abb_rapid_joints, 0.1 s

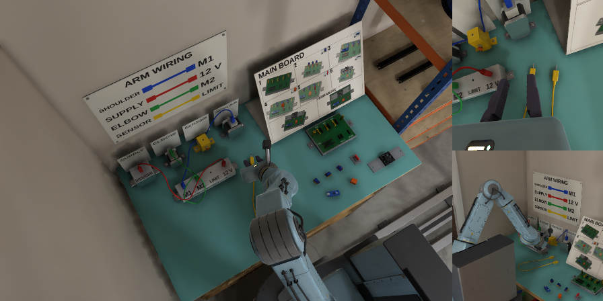R joints 73 36 -37 126 -25 -39 -126, -35 -539 93, -8 -75 -66, -99 14 -3, 32. Torso joints 509. Base. Camera 267 -184 1306, -18 -33 -93, -87 50 -1
MoveAbsJ [72.8,35.6,-36.5,126.3,-25.3,-38.9,-126.1], vmax, fine, tool0;
g_MoveTo 31.8;
Set_torso [509.1];
Set_base [0.0,0.0,0.0];

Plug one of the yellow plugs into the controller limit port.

MoveAbsJ [71.1,41.3,-39.1,127.2,-15.5,-42.6,-127.5], vmax, fine, tool0;
Set_base [-0.2,0.0,0.0];
